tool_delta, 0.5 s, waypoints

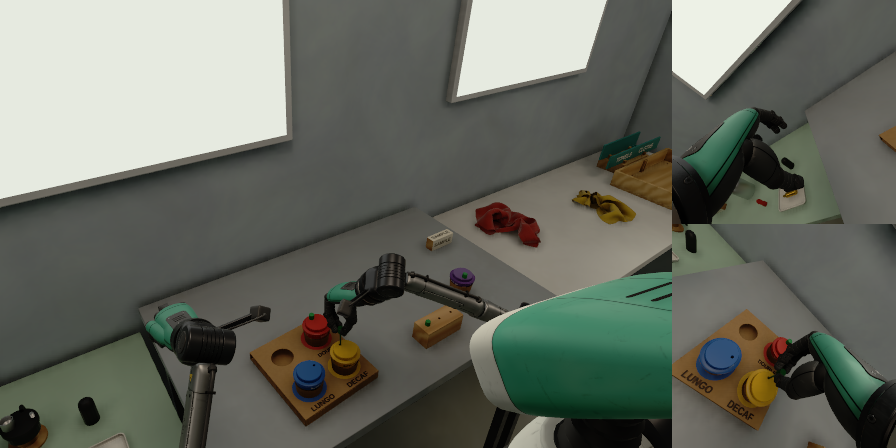R 30 722 715, 1 100 0, -72 1 70, 4, tips 16 39 123, 24 56 125, 6 60 125, -10 43 56, -22 41 51. L -258 641 589, -22 94 26, 59 34 -73, 80, tips 15 1 124, 24 -94 125, 7 -94 125, -10 -40 66, -22 -39 59. Base. Camera 852, 1 54 84, 100 -3 0

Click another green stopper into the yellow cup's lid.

R500499526500500500496t501506498i499497499m500496499r500499500l501500500 L500500500500500500501t500500500i500500500m500500500r500500500l501500500 B500500500
